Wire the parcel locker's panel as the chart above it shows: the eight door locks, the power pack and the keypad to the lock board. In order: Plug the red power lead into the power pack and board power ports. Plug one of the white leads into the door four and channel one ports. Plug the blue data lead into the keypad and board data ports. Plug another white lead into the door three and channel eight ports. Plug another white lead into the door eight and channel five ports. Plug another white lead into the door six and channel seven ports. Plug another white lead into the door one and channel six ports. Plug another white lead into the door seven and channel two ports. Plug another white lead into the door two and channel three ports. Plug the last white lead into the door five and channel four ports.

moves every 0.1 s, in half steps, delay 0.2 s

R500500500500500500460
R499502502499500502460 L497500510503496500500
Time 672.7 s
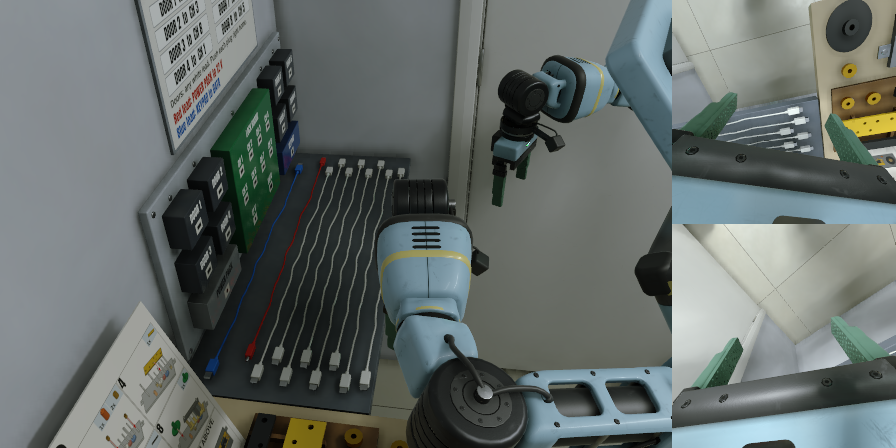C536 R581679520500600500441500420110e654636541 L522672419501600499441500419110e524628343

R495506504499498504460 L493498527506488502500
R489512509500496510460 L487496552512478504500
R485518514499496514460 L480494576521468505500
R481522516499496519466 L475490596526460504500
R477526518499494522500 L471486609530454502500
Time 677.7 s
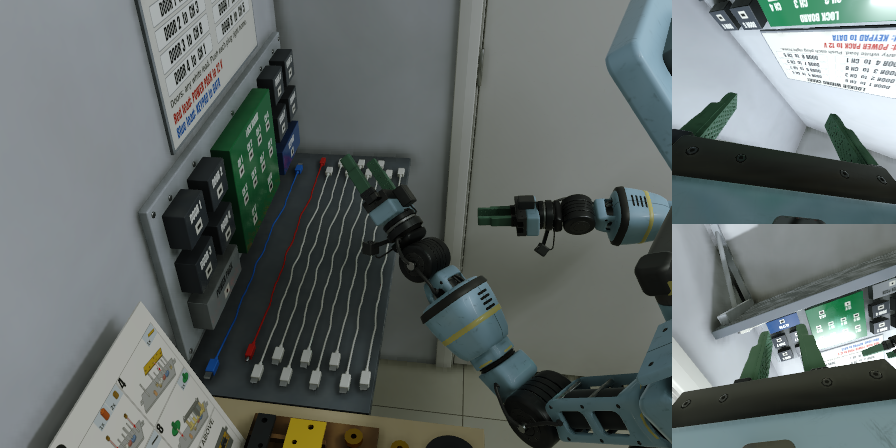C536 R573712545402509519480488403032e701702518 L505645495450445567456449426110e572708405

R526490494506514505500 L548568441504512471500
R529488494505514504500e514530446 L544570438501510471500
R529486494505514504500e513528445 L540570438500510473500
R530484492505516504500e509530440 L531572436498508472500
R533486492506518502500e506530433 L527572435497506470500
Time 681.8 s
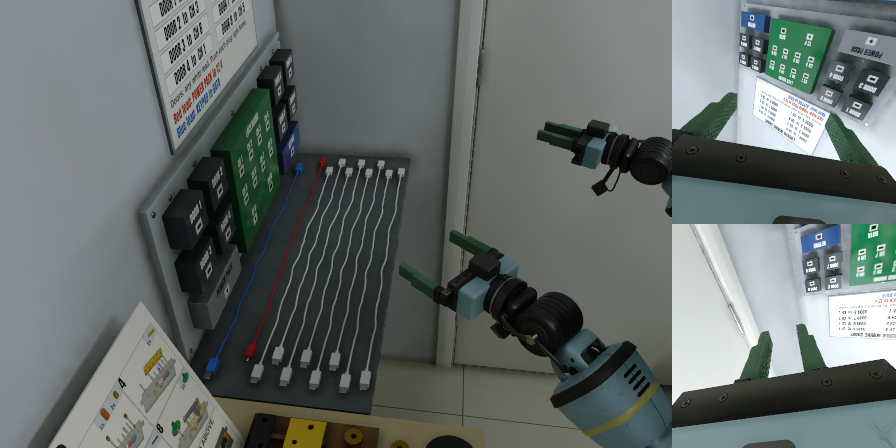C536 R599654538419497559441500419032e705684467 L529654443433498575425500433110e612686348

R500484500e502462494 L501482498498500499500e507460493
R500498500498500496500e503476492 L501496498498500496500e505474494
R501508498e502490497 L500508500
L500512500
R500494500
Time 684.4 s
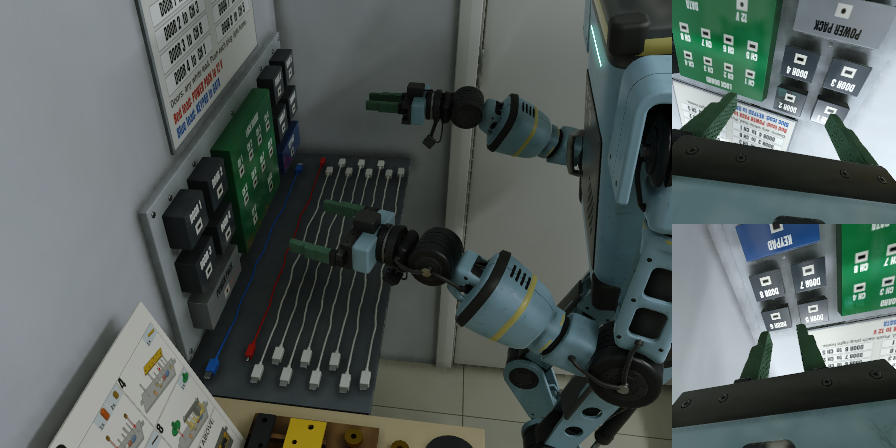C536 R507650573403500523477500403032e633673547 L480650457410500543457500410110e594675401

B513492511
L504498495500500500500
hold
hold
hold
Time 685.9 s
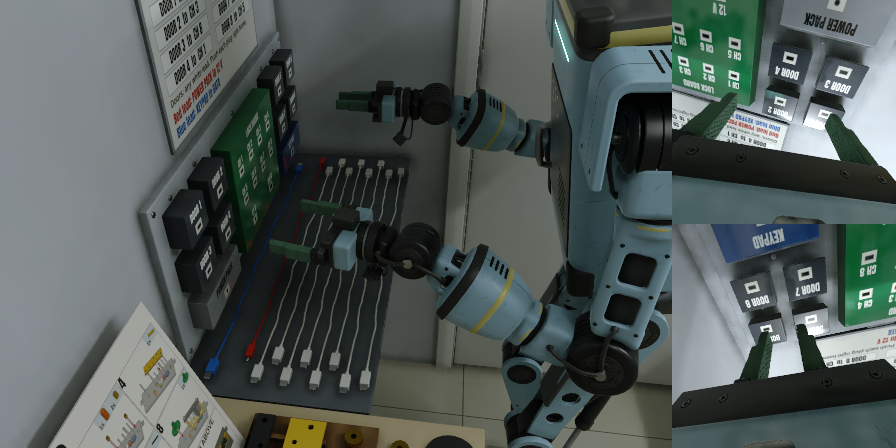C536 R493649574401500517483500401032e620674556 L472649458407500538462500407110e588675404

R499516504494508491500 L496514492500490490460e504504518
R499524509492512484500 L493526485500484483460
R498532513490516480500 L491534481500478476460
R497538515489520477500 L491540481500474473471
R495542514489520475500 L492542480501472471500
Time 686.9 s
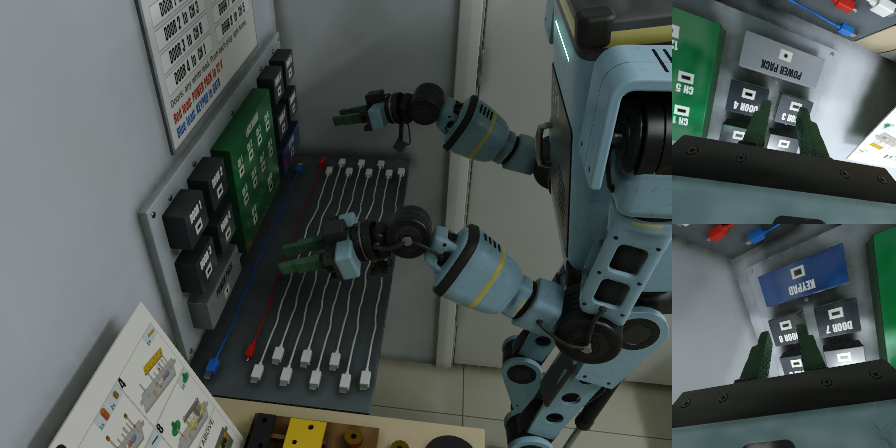C536 R493664579413532537459494409032e610675538 L469664450406532507495508400032e588675420

R502540511487520473500e462494502 L497538480500474473500e462492512
R502542511486522475500e461492499 L497540480501474471500e459492512
R500542510486522475500e460492504 L495540479501472471500e459490522
R501536508488520476500e462490515 L495538479501474474500e459488520
R503536510489518477500 L497536483500476476500e460488508
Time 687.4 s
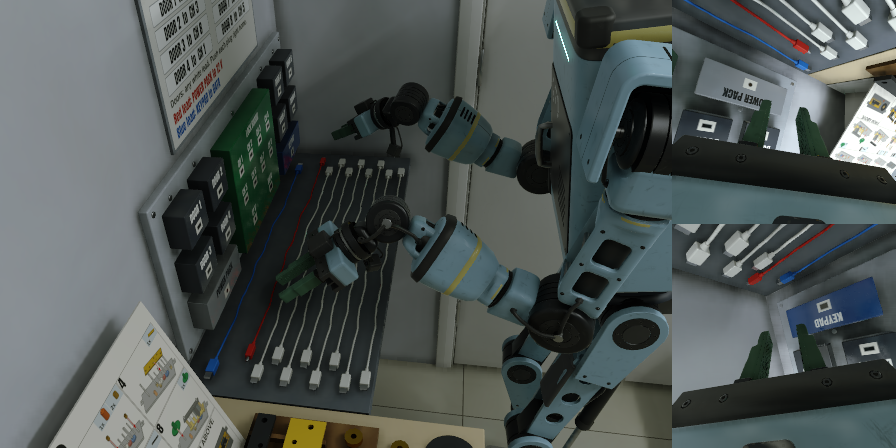C536 R493676582432556547441495420032e599674534 L468676444418556485522506403032e578674424

R503526507492512484500 L499524487501482481500e468490507
R500516503495508489500 L500514493501488488500
L502508497
L501502498500500497500
hold
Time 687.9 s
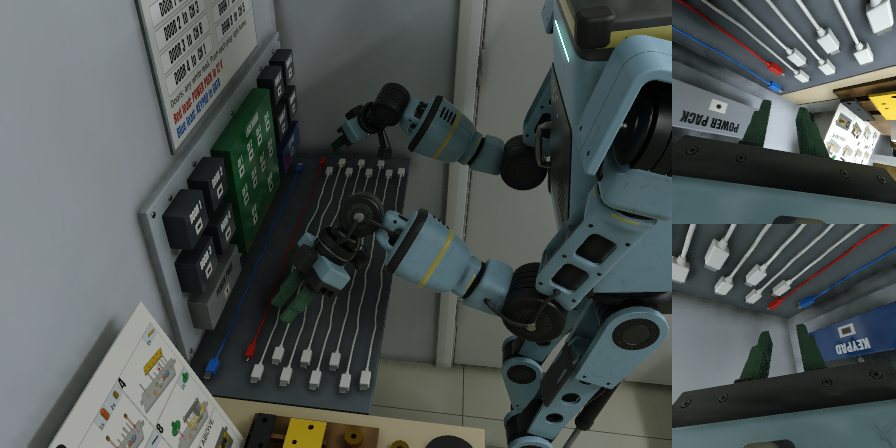C536 R493683584450570550429500429032e591672535 L467683440435570471542501409032e570671428

hold
R498504503498504499492 L494502498500496500493
R493508510498510499500 L488506499500490500500
R486512517500518500500 L483512500500482500500
R481516523500526500500 L478516499500476500500
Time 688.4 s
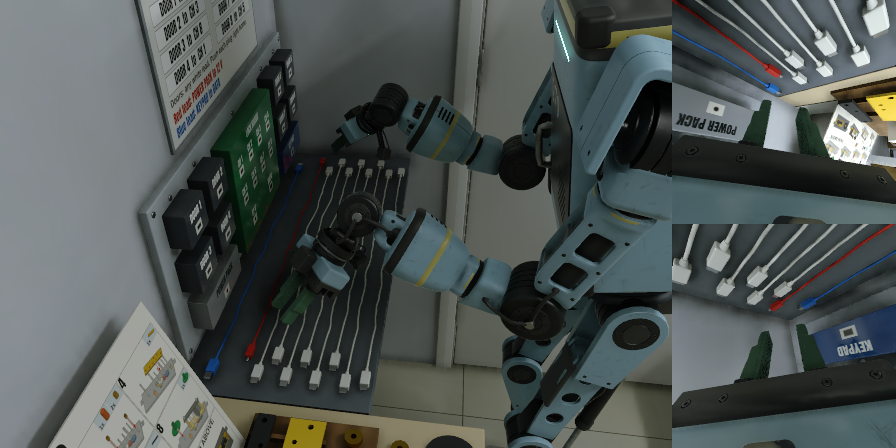C536 R493684584451571551428500430028e590671535 L467684440436571470543500410028e569670429

R480518528500530500500 L474518499500472500500
R478520531500532500500 L473522500500470500500e455476514
R478522531500534500500 L473522500500470500500e447474506
R479522529500534500500 L471520496502468501500e447470511
R480522528498534499500 L472522497502468501500
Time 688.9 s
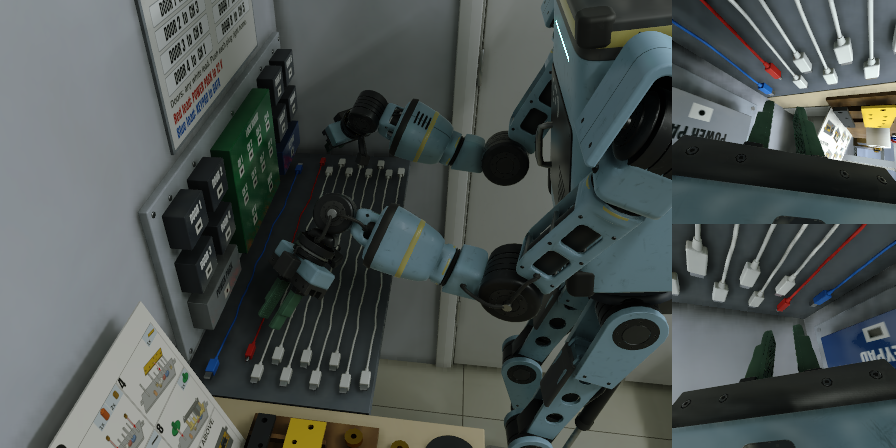C536 R488688591465571561414500449024e579667534 L461689440445571456562500422025e560666434

R477520528498534499500 L473520500500470500500
R479518526500532500500 L474518501500472500500
R482518524500528500500 L477516501501476498500
R488514516500520500500 L484512501501482498500
R493508510500512500500 L490508500502488501500
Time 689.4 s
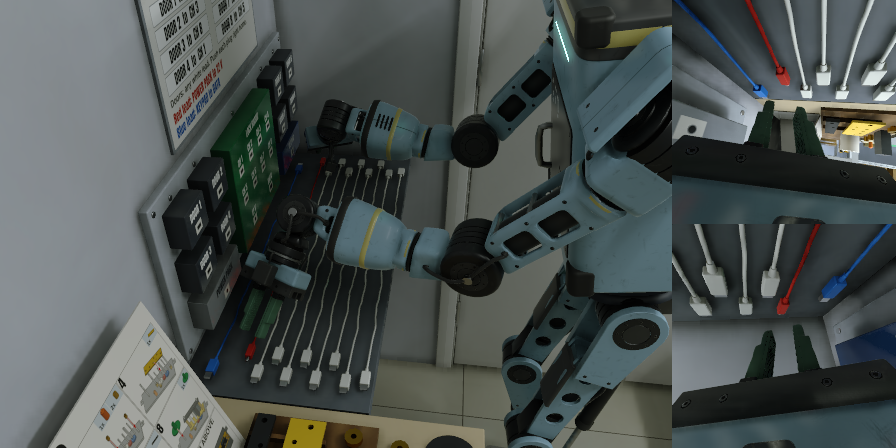C536 R482694598486571569402501480024e564658537 L453694439460571442582500443025e546655440

R496504505500506500500 L497504500502494501500
hold
hold
hold
R500510500 L500512500500496500497
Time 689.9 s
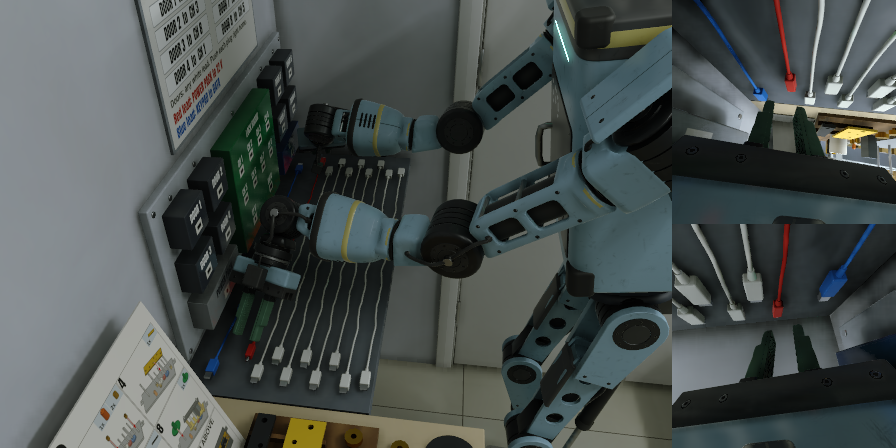C536 R480696601494571570400501491024e558652541 L451696439466571438588500452025e540649442

R502520501500502500500 L502522501500492500500
R502530501 L503530502500492500500
R500534500499502502500 L500534503500494500500
R500530500 L502530501
R500520500 L500518500
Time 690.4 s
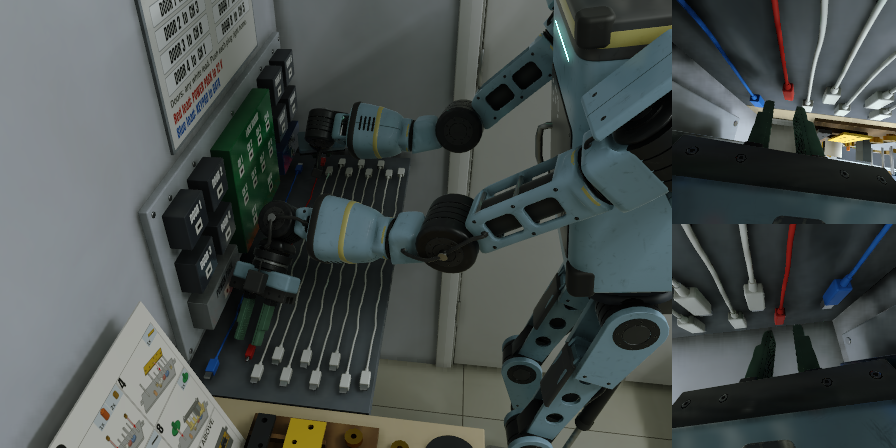C536 R481700601495571570400501492024e558652542 L451700439469571437590500456025e537646443

R500510500 L500510500
hold
hold
R500500500498500499476 L500500500500498500478
hold
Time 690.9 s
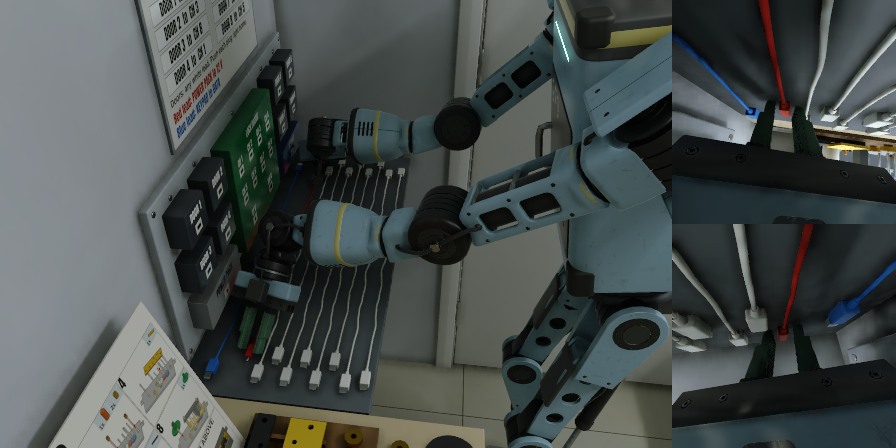C536 R481705601495571570400500492024e557651543 L451705439470571436590500457022e535643443

R500500500
hold
hold
Re501500508
hold
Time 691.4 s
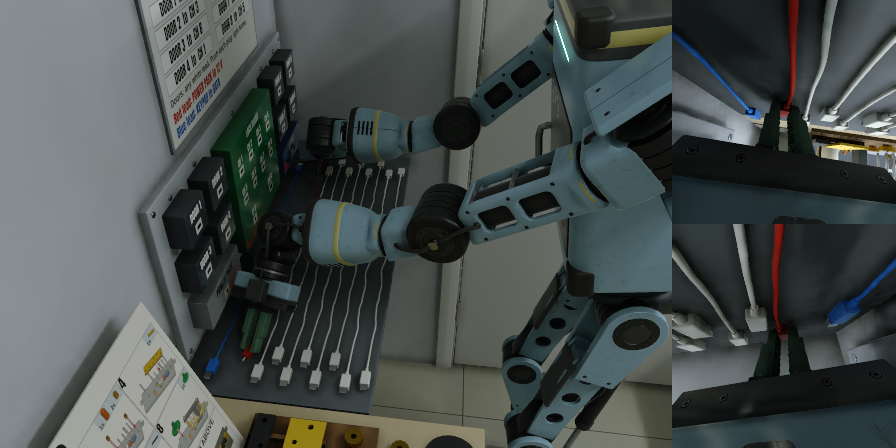C536 R481705601495572569400501492011e557651543 L451705439470571436591500458011e534642443

Re504502515
R500498497 L502498501500502500500
R501490496502498501500 L500490503
R501482488502492501500 L502484504500506500500
R508478476502484501500 L503480507500512500500
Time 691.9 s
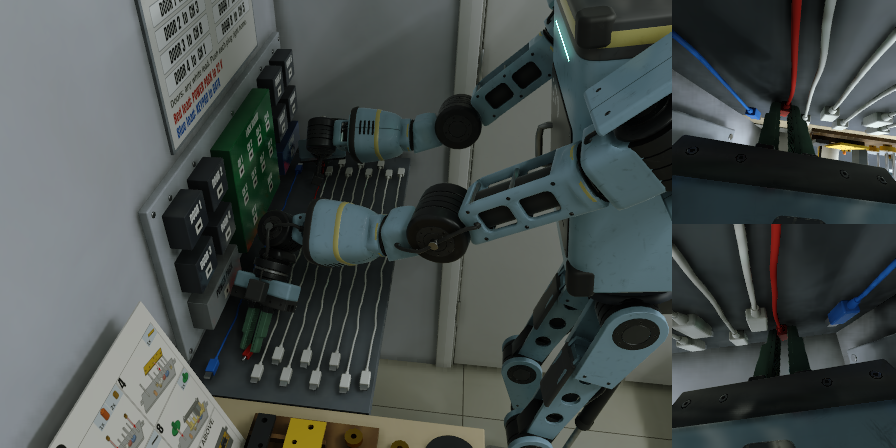C536 R481705601495572569400501492011e558651545 L451705439470571436590500457011e535643443

R517478463502476501500e558550478 L511484505498518499500
R529484449502470501500 L518486503497524500500
R536488440500466500500 L523492502499528502500
R537490435500464500500 L525494503500530500500
R536490432502464501500 L525496503500530500500
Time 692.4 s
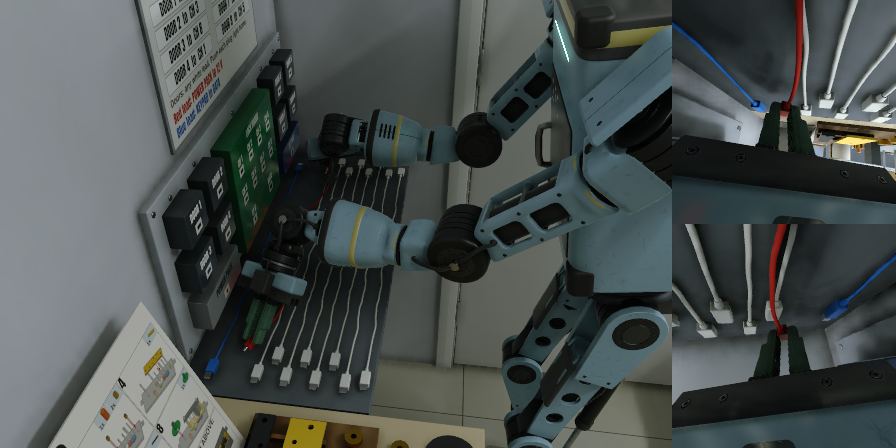C536 R484700593482571568403500475011e570662540 L453700441462571441584500446011e544653441

R534492429501464498500 L524498505497530500500
R524488422501464498500e567524496 L524498505497532500500
R511484412500464500500e552516513 L523494506500532500500
R506484403500464500500e539510504 L519492508500530500500
R498480397500464500500e527506487 L513488512500530500500
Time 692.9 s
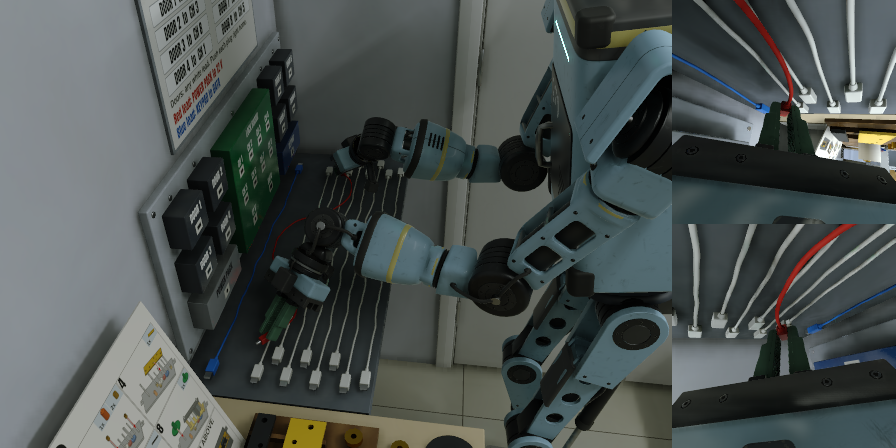C536 R493696574460571558418500443011e591672534 L460699442446570454564500424011e560665435

R494480392500464500500e517504483 L512490511500530500500
R493478389500466500500e511502495 L509488514500532500500
R495478390500466500500e506502499 L508484516500532500500
R495478393498464499500e499500502 L509484514500530500500
R495478390498464499500e491498506 L509488514500530500500
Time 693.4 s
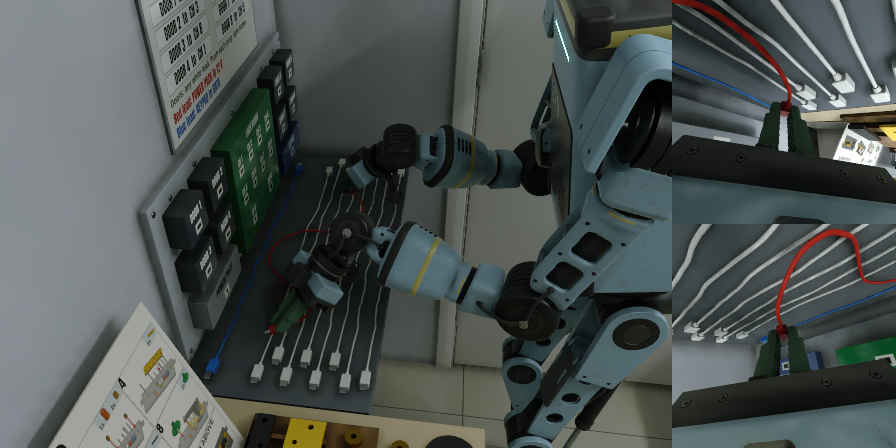C536 R493691545443570542441500419011e598674532 L465696445435570472539500408011e568670427

R494476392499466502500e485496504 L508484516500532500500
R490476394500470500500e474494499 L511486515501532498500
R482470398498474499500e459488488 L512486514500530500500
R469466409498478499500e440480491 L505482514500530500500
R453468425500486497500e429474489 L496478512501528498500
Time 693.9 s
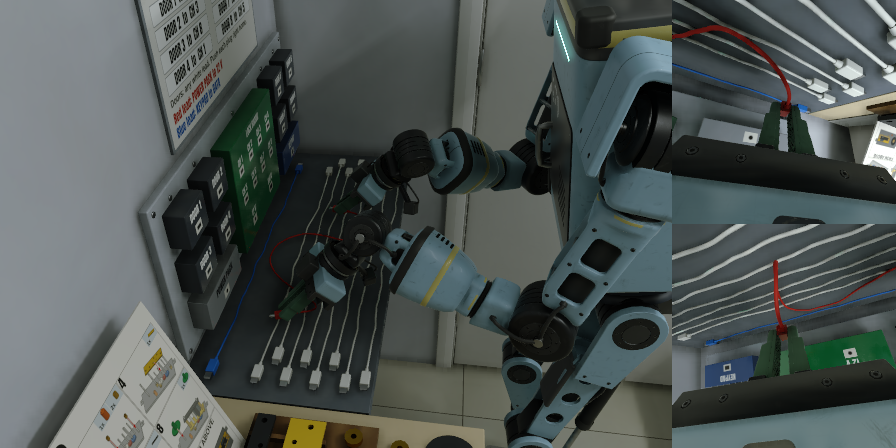C536 R491685516433571522469500405011e595673532 L467692450430571493511500401011e571672418

R436474452500492497500 L480474510501524498500
R420484477498494499500 L461470506500520500500
R414494497 L448472507501516498500
R417500509 L444480506
R432500513 L452488505500504500500
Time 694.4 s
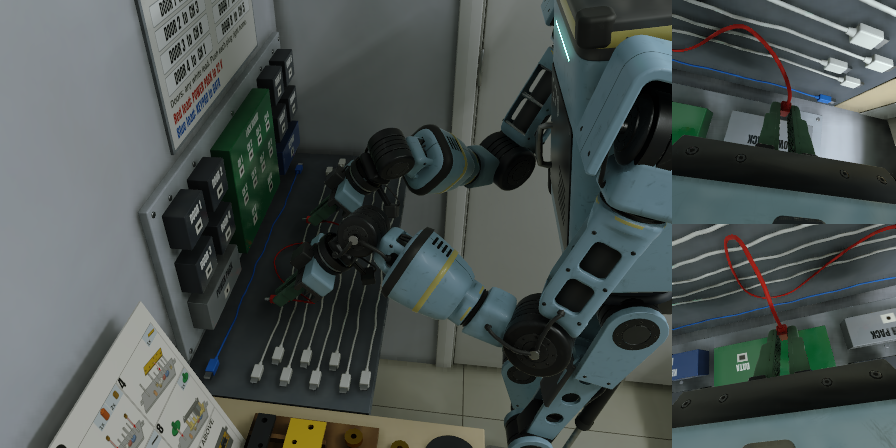C536 R477677499432572513481500402011e577665528 L464685453430571510486500401011e566671411

R456500510 L469496505
R478500506 L483498503
R493500503
R499500502
hold
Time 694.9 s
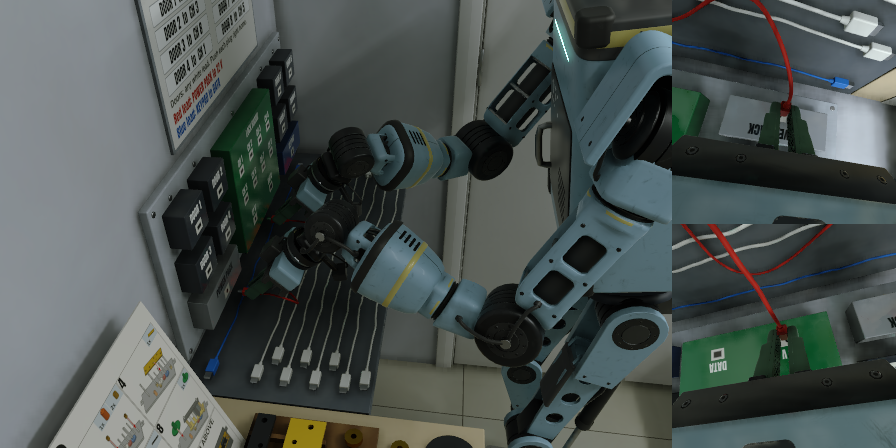C536 R461677501432572512482500402011e566658526 L453683454431571513482500402011e556666412

hold
R479504505 L486504502
R460506508 L474506506
R464504506 L474504506
R478502504 L482502504
R483502503 L483500503
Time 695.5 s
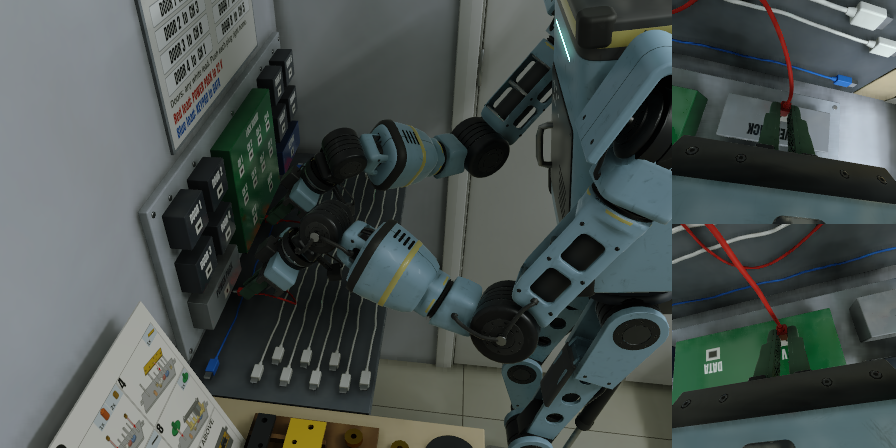C536 R457678502432572513482500402011e563656526 L450683455431571513482500402011e554665413

R476502505 L479500502
R469504505 L473502503
R467504505 L470502503
R474504506 L473502503
hold
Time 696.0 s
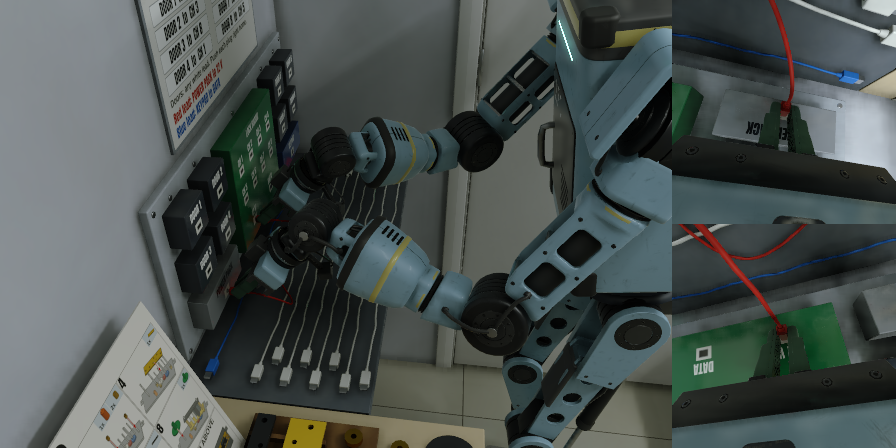C536 R453678502432573513481500402011e560652525 L447683455432572513482500402011e550663415

hold
R485504504 L489502502
R494504501499500504516 L496502499500500503516
R496504502
hold
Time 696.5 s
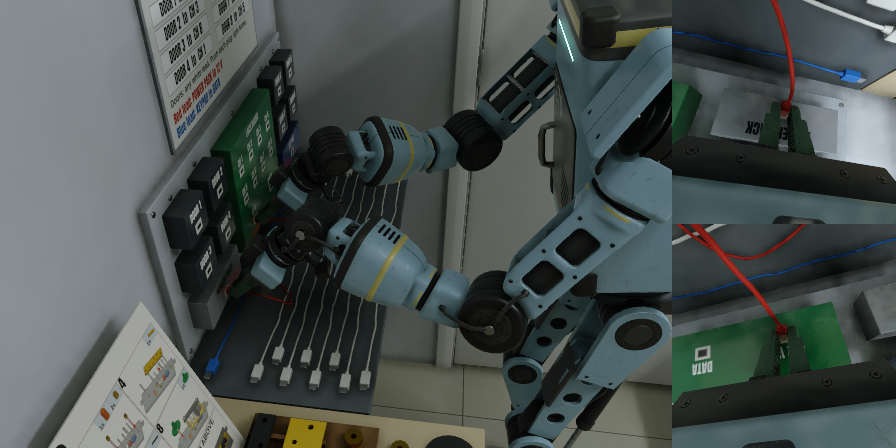C536 R453678502433573512482500402011e559652525 L446683456432572513482500402011e550663415

hold
R504498498 L506498499
R510496497 L510496500
R521492498 L518492496
R543488506502504501500 L535488488500496500500
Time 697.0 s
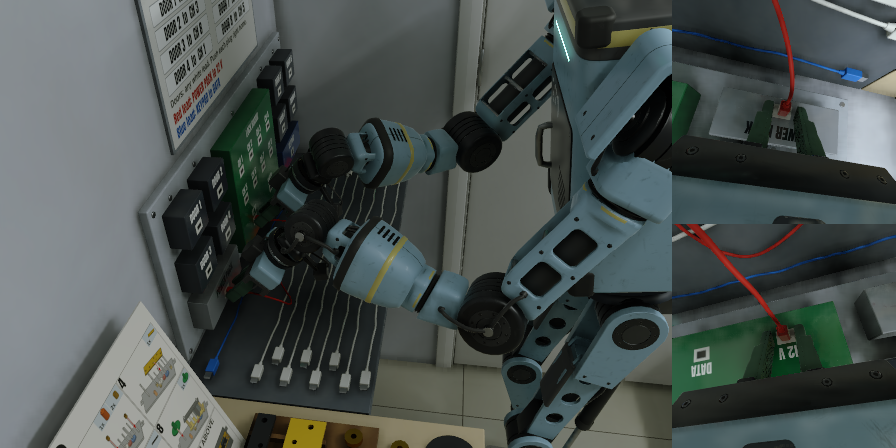C536 R453678502432572512481499402027e560653526 L446683456431571513482500402027e550663415

R560488519502510501500e540534516 L551490480500490500500
R575494537500518500500 L561494470500482500500
R581500556500524500500 L565500461499474502503
R580508570502530501500 L562508458499470502500
R574512578502532501500 L551512460500468500500
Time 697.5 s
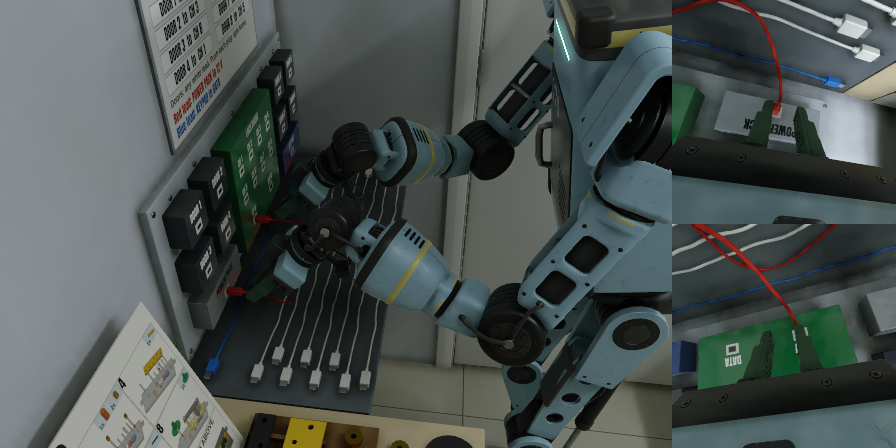C536 R466676506432572518474500403027e569661528 L457681451430571508489500401027e559668413

R559516589500534500500 L530514465500466500500
R544520600500538500500 L513516468500464500500
R531524608500540500500e522510528 L503518472500466500500
R525526609500538500500e513506529 L499518474500466500500
R522524610500538500500e509504526 L499516474500466500500
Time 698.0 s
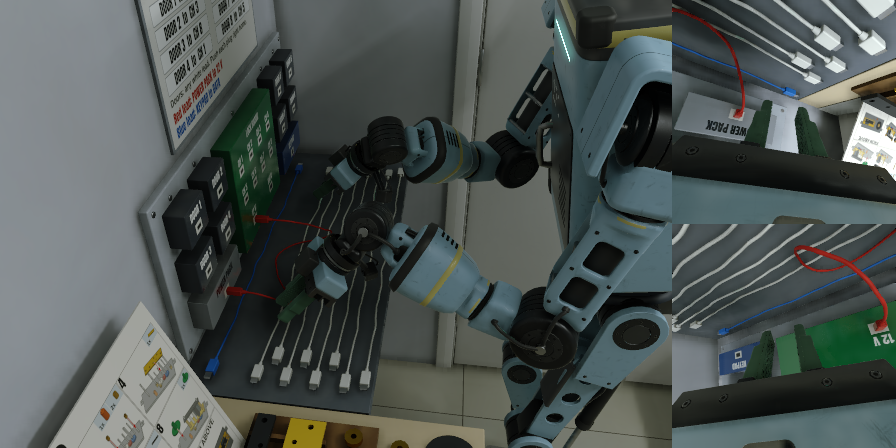C536 R484679528440571537447500415027e584669534 L468684441431571487519500402030e570672416

R523524608501540498500e506502522 L499516474498466499500
R522524607501540498500e501500523 L499516474498466499500
R518524604500538500500 L495516476500466500500
R510524596500538500500 L488518479500468500500
R498522585500538500500 L478516482500468500500
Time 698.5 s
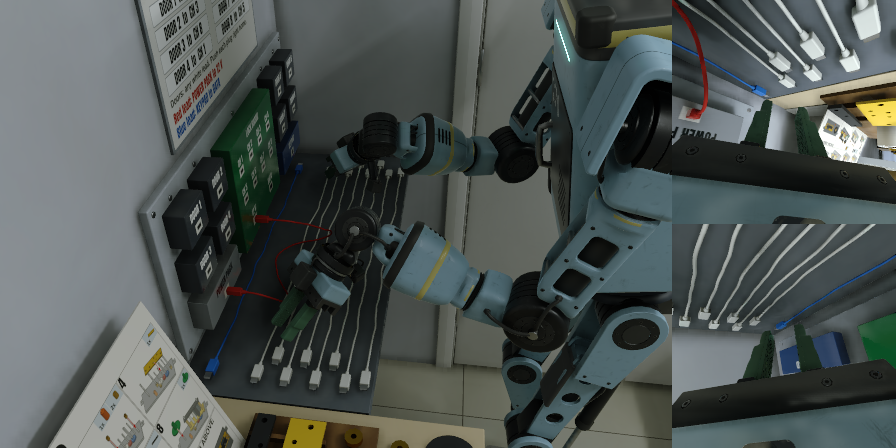C536 R490686558458571556420500440027e586670541 L467689434439571465550500413030e569671424

R486524571501538498500 L471516486500466500500
R479524564501538498500 L467516488500466500500
R475522559500536500500 L465516490500468500500
R479520554500532500500 L469516492502472501500
R484514540500524500500 L476510495502478501500
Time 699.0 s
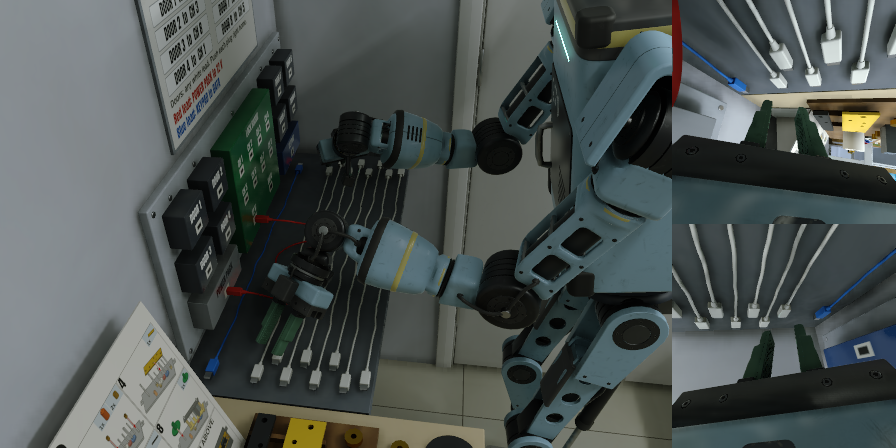C536 R489692580481571568404501473027e576665543 L461693429453571447574500433030e558666431

R490510525500516500500 L485506497500486500500
R495504511500508500500 L494502498
hold
hold
L500500500
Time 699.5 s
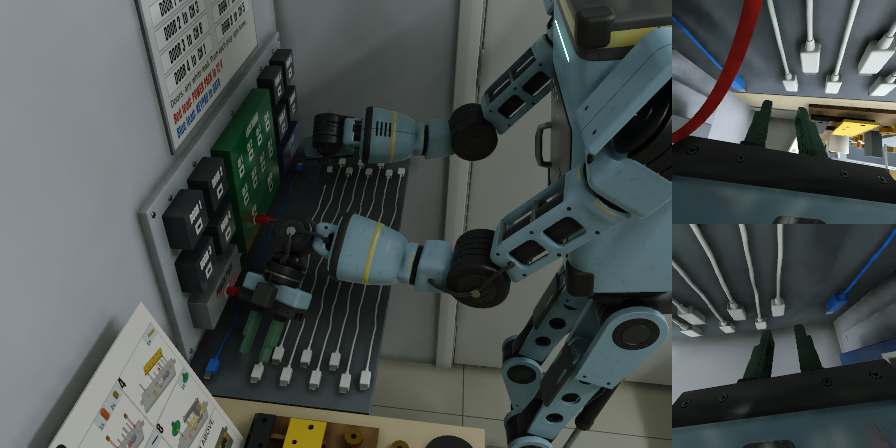C536 R485696590496571570400501493027e565658545 L455696427463571440585500447030e549659435

R500502500 L500502500
R500510500 L499512502500502500500
R501520498 L499522502500506500500
R502530497 L500530500500506500500
R501534496 L502536501501506498500
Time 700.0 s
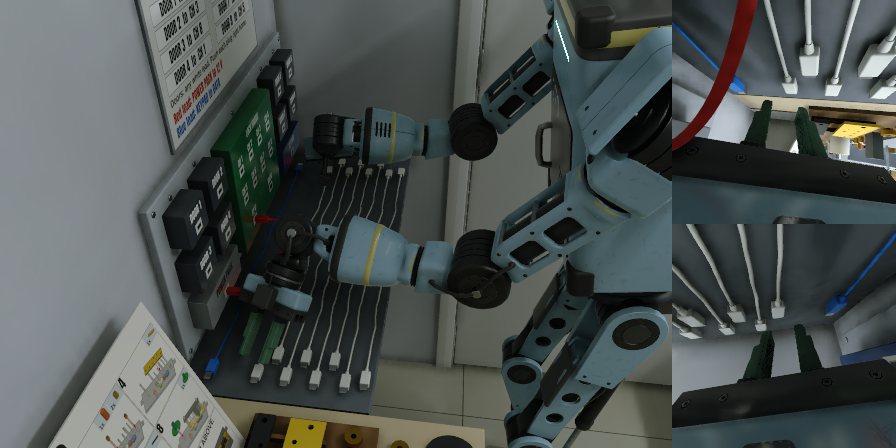C536 R485697590495571570400501493027e565658545 L455698428462571441584500446030e549659435

R500530497 L499530502
R500520500 L500518500
L500508500
hold
R500502500
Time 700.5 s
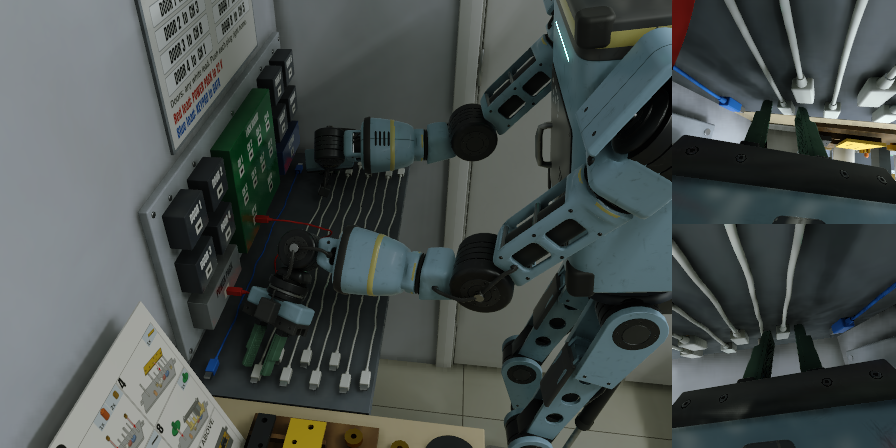C536 R485704589495571570400501493027e565658544 L455705428460571442582500443030e550660434

R500502500500500500473 L498498499499500502470
hold
L500500500500500500500
hold
L500500500
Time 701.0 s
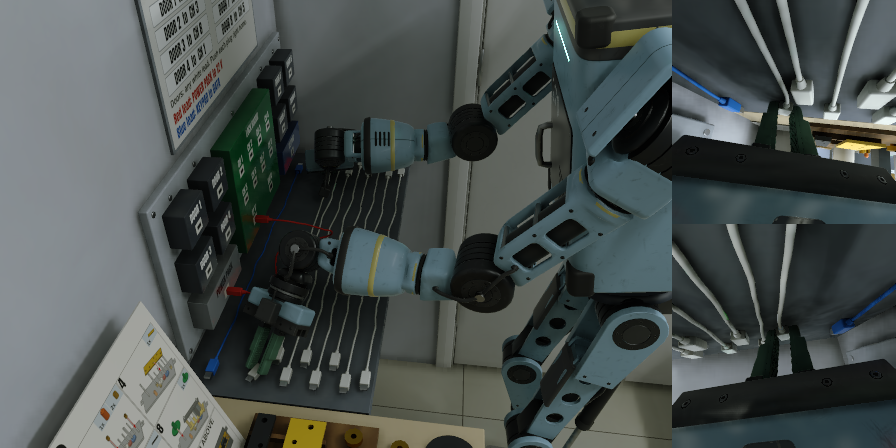C536 R485705589495571570400501493015e565658544 L455705428460571442582501443015e550660434

R498494499500498500500 L500494503500502500500
R499484494500494500500 L502486504500506500500
R503474485500488503500 L509476509498512499500
R510468475500480503500 L519470514497518500500e535524486
R520466462500472500500 L533470519499526502500
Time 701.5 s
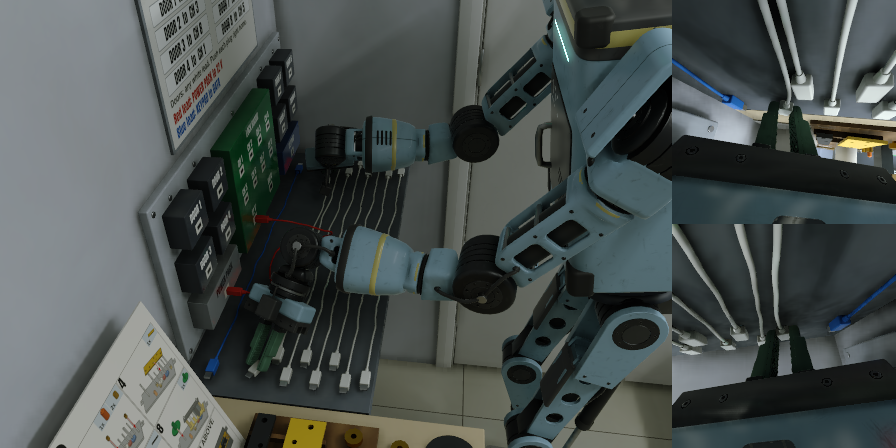C536 R485702588493571570401501489015e566659544 L456703428458571444580500441015e551661434

R525464454501466498500e564536504 L543474519500534500500
R527466448500464500500 L546476521500536500500
R527468448500464500500 L545476523500536500500
R527468445501462498500 L540474526498538499500
R522464439500462500500 L534468532500538500500
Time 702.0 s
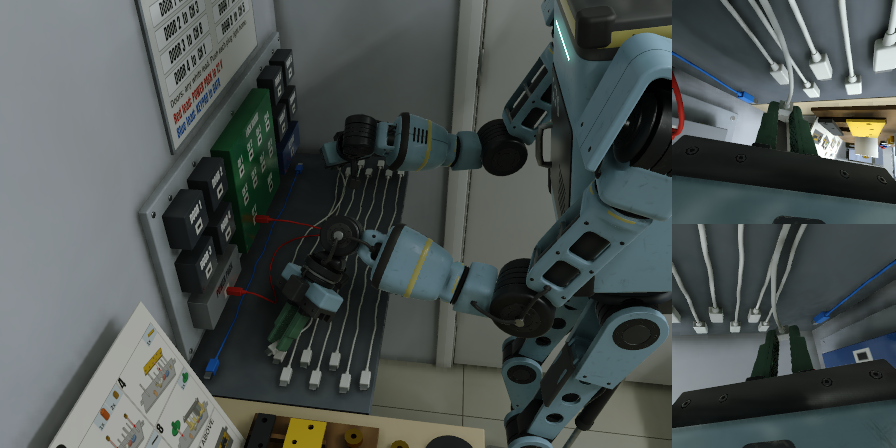C536 R491693577472571565408500461015e581668544 L466695434443571458560500420015e565669428

R513458431500464500500 L529462538500536500500
R503452424500464500500 L526456543500536500500
R496446416500462500500e504502498 L522454545500536500500
R495446410500462500500e495498496 L520454544500538500500e499502477
R494444409500464500500 L522454545500538500500e495500476
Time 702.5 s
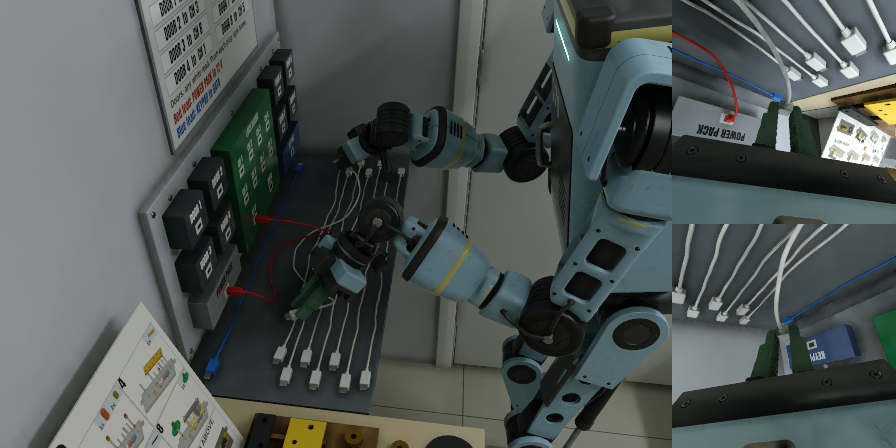C536 R495681558451571551428500431015e592672544 L475684444432571480529500404015e576673422

R495444408500464500500 L521452547500536500500
R497444409500462500500 L514448545501534498500
R495442410500462500500 L506444543501532498500
R493440411500464500500 L486442539500526500500
R490438414500468500500 L463444535500518500500
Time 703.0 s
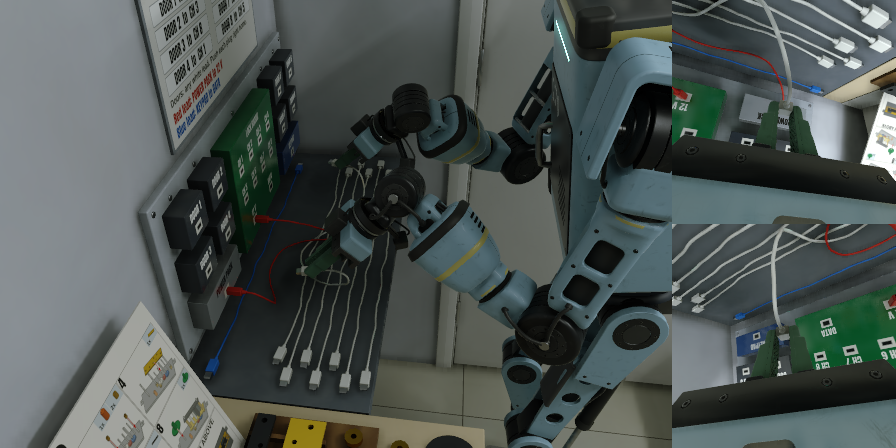C536 R494666533436571531456500410015e589671541 L480671456429571504495500400015e574673418

R487436422498476499500 L436458528501510498500
R482436433498482499500e442470468 L419476523501506498500
R476446451501488498500 L417492519
R471460469501492498500 L423498514
R473478486 L447500509
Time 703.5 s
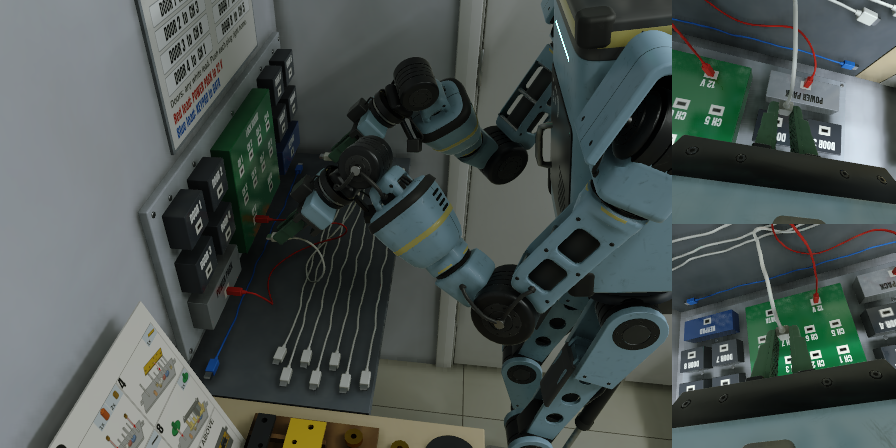C536 R490649512431571515479500402015e576665533 L465660465431571513482500402015e557667423

R478492496 L469500505
L486502502
R497500500
hold
hold
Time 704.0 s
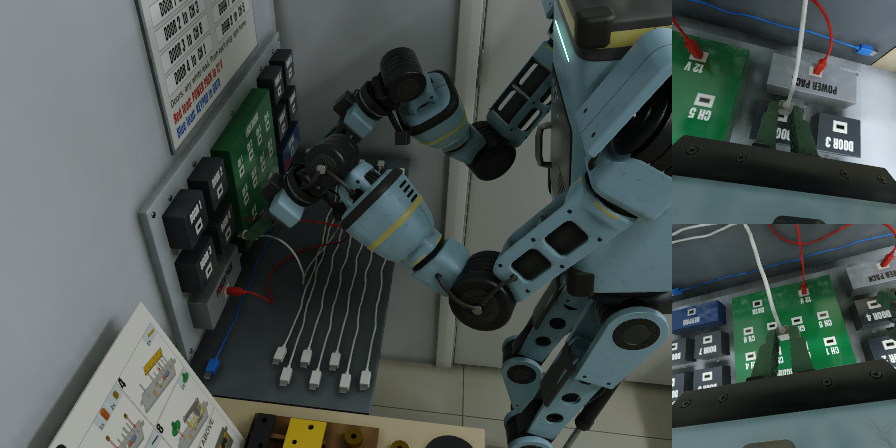C536 R485645509431571513482501402015e569661530 L455660467431571513482501402015e549662425

L488500503
L475502507
L476502505
L482500504
L483500503
L480500503
